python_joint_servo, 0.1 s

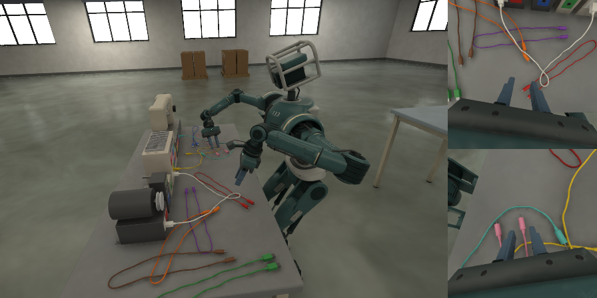R joints 96 60 -108 102 -51 65 -81, 411 -187 47, -20 58 -79, 94 33 1, 29. L joints 70 97 -50 130 -85 83 25, 358 370 169, 37 -6 -93, -18 -98 0, 33. Torso joints 344. Base. Camera 479 1109 672, -8 -89 -45, -99 11 -3
right.servo_j([1.675, 1.044, -1.891, 1.782, -0.893, 1.142, -1.410])
right.gripper.move(0.029)
left.servo_j([1.215, 1.687, -0.875, 2.269, -1.480, 1.457, 0.438])
left.gripper.move(0.033)
torso.move(0.344)
base.move(0.000, 0.000, 0.000)

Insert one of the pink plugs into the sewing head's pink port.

right.servo_j([1.652, 1.019, -1.896, 1.819, -0.921, 1.082, -1.370])
